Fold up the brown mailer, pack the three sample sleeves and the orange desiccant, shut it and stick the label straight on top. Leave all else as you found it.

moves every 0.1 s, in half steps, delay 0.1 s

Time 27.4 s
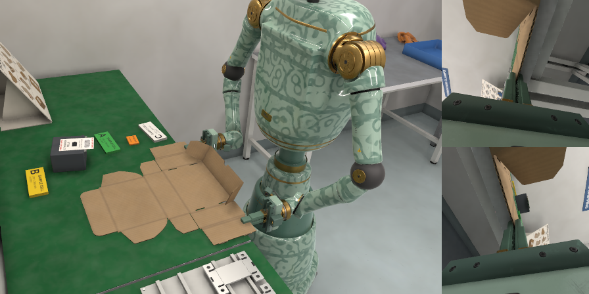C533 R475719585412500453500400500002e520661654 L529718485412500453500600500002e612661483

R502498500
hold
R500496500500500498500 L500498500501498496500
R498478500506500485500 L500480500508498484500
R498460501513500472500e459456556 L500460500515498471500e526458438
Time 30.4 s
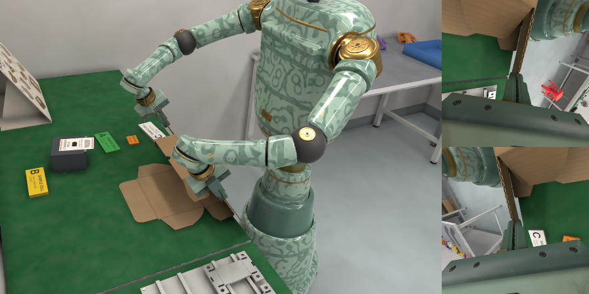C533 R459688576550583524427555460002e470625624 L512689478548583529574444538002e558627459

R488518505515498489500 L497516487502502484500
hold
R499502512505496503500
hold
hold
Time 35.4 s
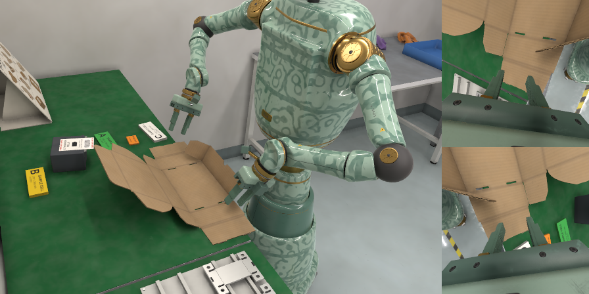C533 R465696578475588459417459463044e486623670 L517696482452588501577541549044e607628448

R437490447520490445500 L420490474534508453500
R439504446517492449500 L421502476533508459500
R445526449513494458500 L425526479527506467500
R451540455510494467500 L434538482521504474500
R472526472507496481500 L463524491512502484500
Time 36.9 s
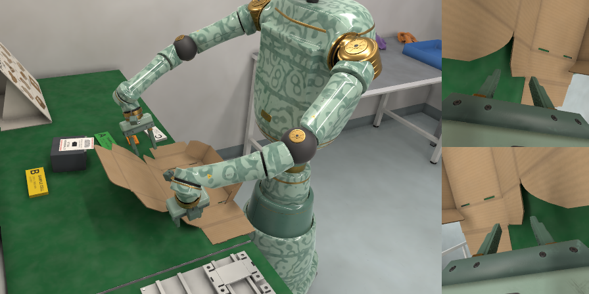C533 R442708559533592478414519453058e472628619 L487708474500592539586481546058e555631464

R514532493500500502460 L504532516500500502460
R520520501500500502460 L513520516500500500460
R524504510500500502460 L521504516500500500460
R529494515500500500477 L531496518500500500480
R531500518502506500500 L531498516498496501500e539498468
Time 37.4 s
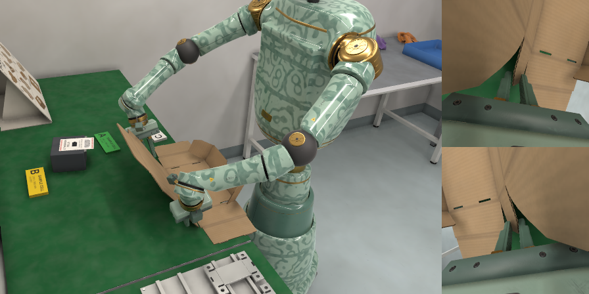C533 R447712559532592478413519454010e473631619 L491713478500592539587481546011e556634466

R531508516504530509500 L527504517491470504500
R532512512504558516500 L526510519486442507500
R539514510502570515500 L528510528485430509500
R542514504500572515500 L527512533488428507500
R542514496502572509500 L520512536493428504500
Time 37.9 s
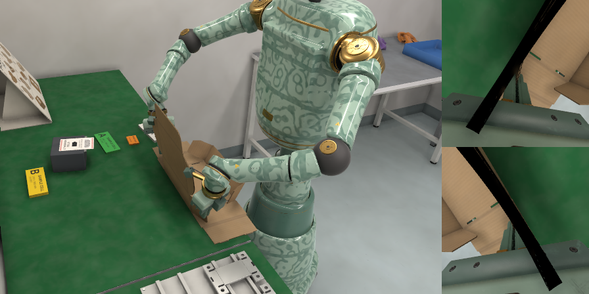C533 R457710563511595471401509492002e473628638 L500710484482595525562491578003e572632455

R540514489504572501500 L513512538496428499500
R537512482507570498500 L507510539497428495500
R536512478507570498500 L502510540497430495500
R533512473505568497500 L496510540497432495500
R530512470505568497500e508532451 L492510539497432495500
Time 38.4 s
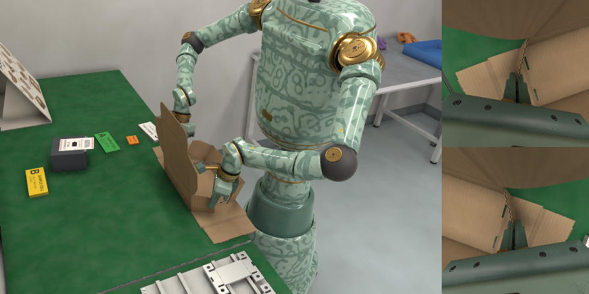C533 R467710561487596474415503552002e476632642 L504710493472596504504497600002e578636455

R527510466507568498500e509532438 L486510538497432495500
R524510463507566498500e513534433 L483510537497432495500
R518510461504566499500e516532428 L477510533497432495500
R515510463504560499500e517526430 L476510529497438495500
R511510474504534499500 L484510517499464498500
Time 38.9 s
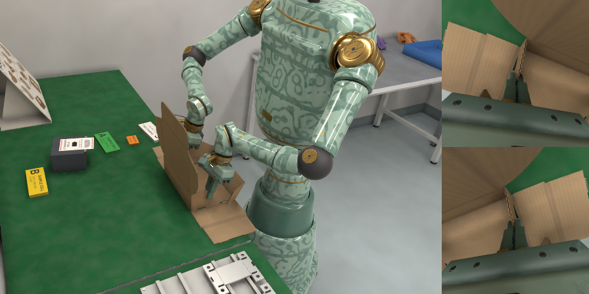C533 R474710553474596492467499594002e479640627 L501710503479596483440501580002e568646468

R504508491503504497524 L495506503500494498524
R502492509500472492500 L509492490503526495500
R498476524501448488500 L519476480508550492500
R492462533499438489500 L523462475510560494500
R487462536497438489500 L524460471511562497500
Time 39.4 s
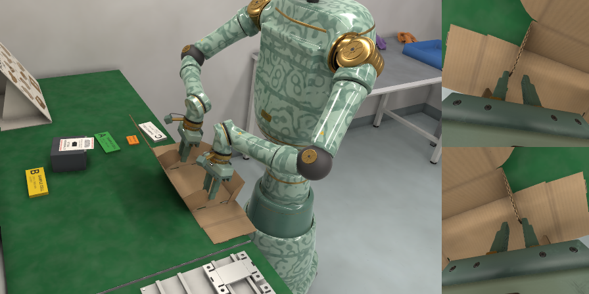C533 R474707554479597491459499591026e478639627 L502707502481597487447501585026e568645468

R481464534497440489500 L517462465511560497500
R475466535498442493510 L514466460507558498510
R475476543506454518500 L523476456482546506500
R479486552511466546500 L534486453457534516500
R488492557512472561500 L541492459445530521500
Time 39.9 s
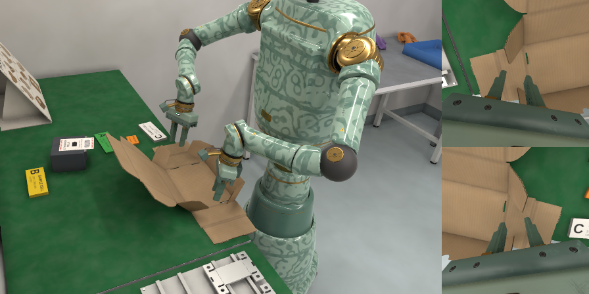C533 R469699563485597483421499562036e475629643 L507699493477597496492502600036e578635455

R495494554511472563500 L544496466440528524500
R509502556511472563500 L551504476440528524500
R524512560511474563500 L563512489442528525500e548522508
R539518559511474565500 L572518501442528527500e548530516
R548524557511472565500e545544517 L574522508442528527500e545536526
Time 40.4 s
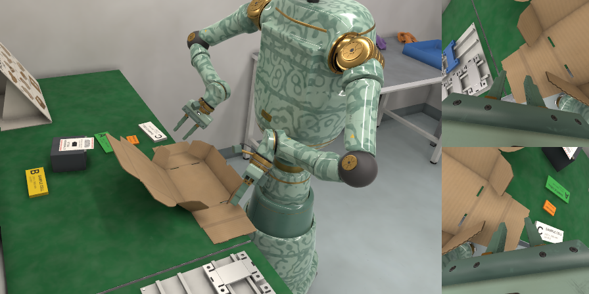C533 R470699579438577483423447536036e482634653 L520699485451576458513554583036e591638454

R549530553511472565500e545544509 L572530510442528525500e539538532
R543536550511472563500e547548501 L564538508442528525500e528538536
R533544541511472563500e548550491 L550544504442528525500e517542541
R523550532511472563500e548554479 L539550499442528525500e507544547
R516556529512472561500e553556470 L532556496442530525500
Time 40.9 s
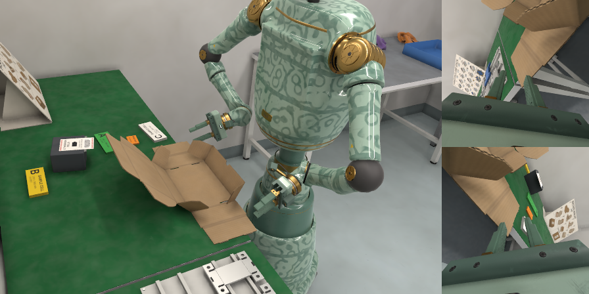C533 R481710594410527466468406509036e494646655 L539710486422528443510594532036e600648462

R511556523511474556500 L526554494447528524500
R507536514506484534500 L516534496466516514500
hold
R498502501502500500500 L500502498
R498500501
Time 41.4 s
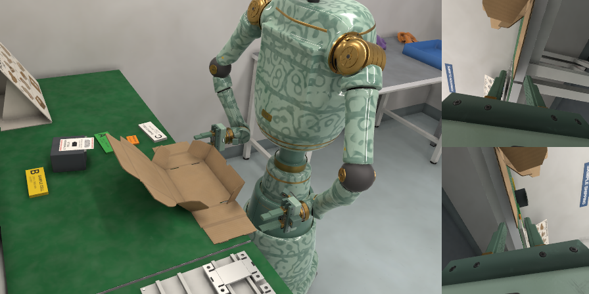C533 R483719598412499452500400501036e506657649 L544718486412499453499600499036e601658474

R496500499 L497500497
R482500491 L479500486500502500500
R466498481500502500500 L458500477
R458498477500504500500 L449500473500502498500
R462500480500504500464 L453498474500502498464
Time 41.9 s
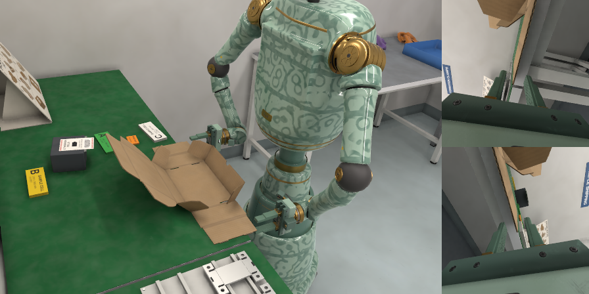C533 R478719595412500453500400500036e504656648 L537719482412499453500600500036e598657473

R478500488 L471498483
R493498496
hold
hold
hold
R500496500502500500500 L500496500498500500500
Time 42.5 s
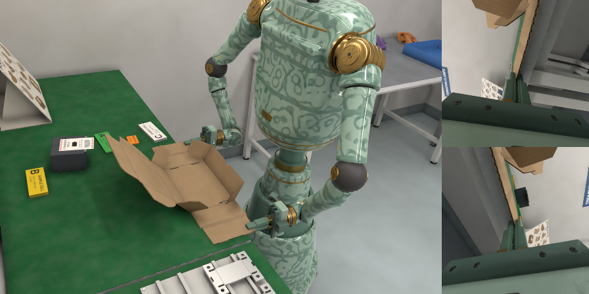C533 R474719593411500455500400500002e501656646 L532718479411500454500600500002e594655471

R500482498513500507500 L500482502487500493500e493490486
R502464499525500515500e474480506 L499464504472500487500e490480475
R504452493536500519500 L498452508463500483500
R505444487542498523500 L493446511458500479500
R502438476547498528500 L484442515454502478500
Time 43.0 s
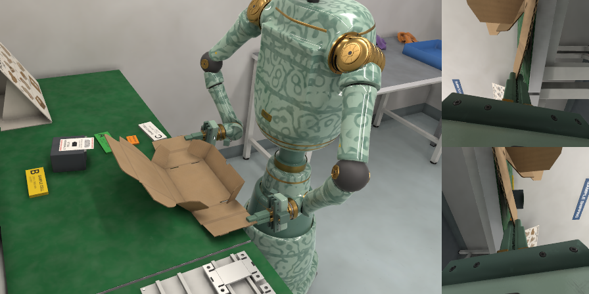C533 R474711592411501455510403477002e496652647 L532710480411501454513597478002e593652466

R499434463552498531500 L473442518451502480500
R502434451556498532500 L468444523450500479500e467482485
R506438444558498533500 L465446526450502477500e459482490
R509444438560498533500e480492472 L464452530452502478500e460486496
R511452433560498533500e487498468 L461456534452502478500
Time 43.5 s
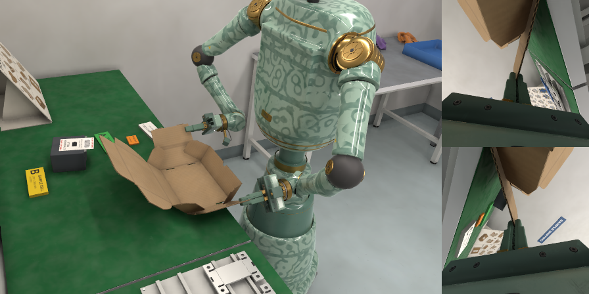C533 R474695583411500454532430437002e487645644 L525697485412501453532575442002e586645460

R514462427558498531500e489504452 L459460539450502477500e465500510
R517470424558498531500e495510445 L456466543452502478500
R519480422558498531500 L456474543453502480500
R519490422558498531500 L459478541455502481500
R519500422560498531500e510514428 L459484539459502482500
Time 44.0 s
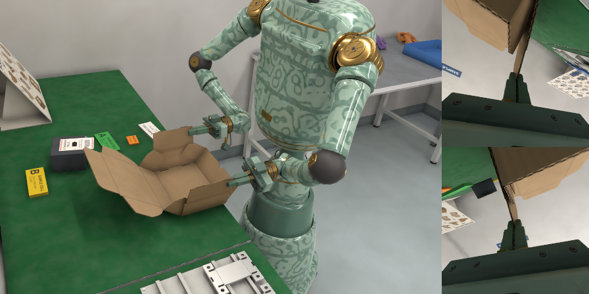C533 R479686561412499453547495412002e485647631 L513687496412501452546528416002e575645463

R519510422558500531500 L462490536463502485500
R516520428555500528500 L466496529468502486500e476506523
R514526435553500526500 L469498523476502490500
R515528446548500522500 L477500525480504491500
R516528461537500517500e524512461 L485500525481504493500
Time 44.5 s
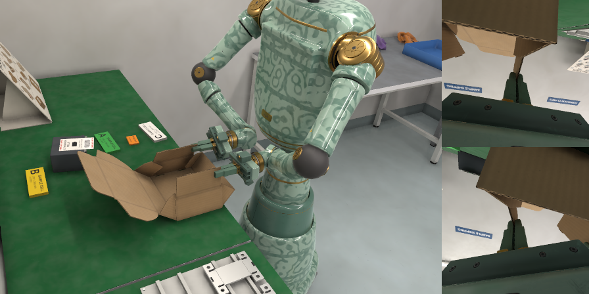C533 R484690541412499453539553425002e490650611 L503686503413501451548493413002e566646470

R507516481517500506500e514510487 L490500524484502496500
R498502501497500495500 L492500523486502497500
R484486523475500484500 L486504530482504491500
R475474541457500473500 L482510541470504486500
R471470550448500470500 L477516550461504482500
